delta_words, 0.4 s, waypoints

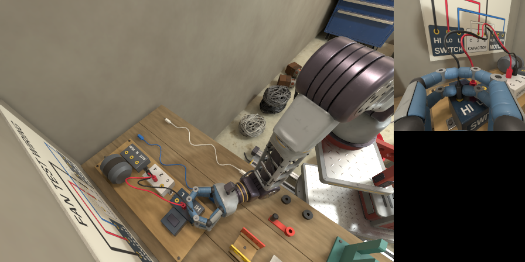R -55 568 134, -93 -7 -35, -35 2 94, 0, tips 18 -7 130, 18 4 130, -18 11 129, -18 -13 129. Base. Camera 655, -4 80 60, 100 5 0

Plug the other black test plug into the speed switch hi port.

R right 1 down 12 away 1 tipaway 0t500512492i500481487m500483491r500517491 B500500500
